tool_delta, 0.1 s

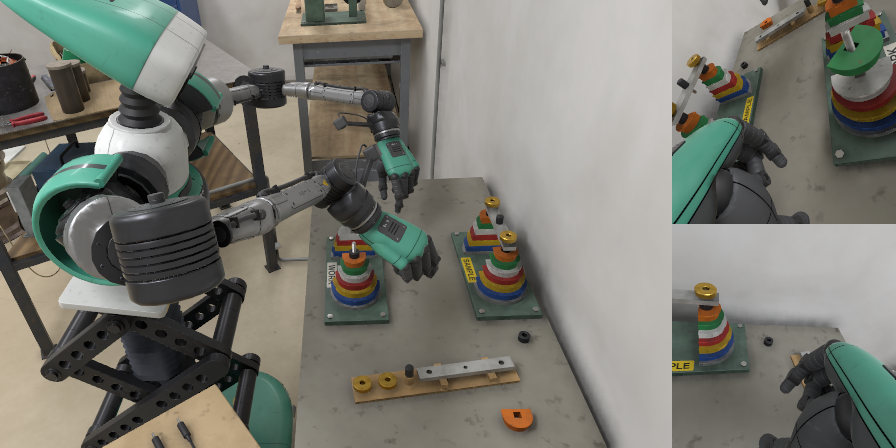R 104 577 715, 18 94 28, 86 -2 -51, 28, tips 15 17 124, 15 76 125, 6 43 74, -10 40 66, -22 39 59. L 93 635 1024, -4 100 -3, -41 1 91, 31, tips 15 -15 124, 15 -78 125, 7 -44 74, -10 -40 66, -21 -39 60. Base. Camera 1531, -3 56 83, 100 5 0

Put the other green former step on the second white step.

R464553511491498527499t501500500i500500500m500500500r500500500l500500500 L534485479502509487501t500500500m500500499r500500500l500500500 B500500500
